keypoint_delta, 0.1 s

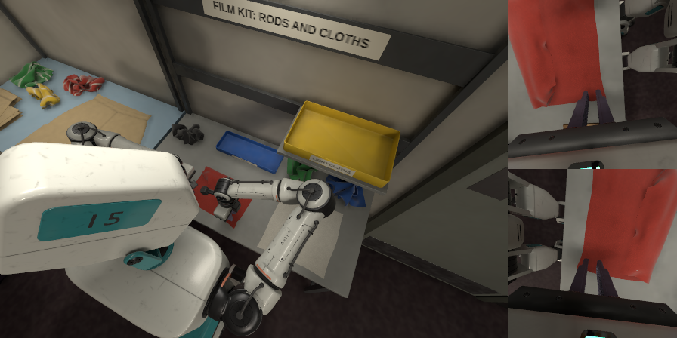R -102 940 310, 0 100 0, 44 0 90, 20. L -293 940 406, 0 100 0, -44 0 -90, 18. Base. Camera 973, -1 87 49, 100 1 0

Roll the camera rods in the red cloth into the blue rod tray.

R501505499489500477511500522 L500505499487500475512500525 B500500500
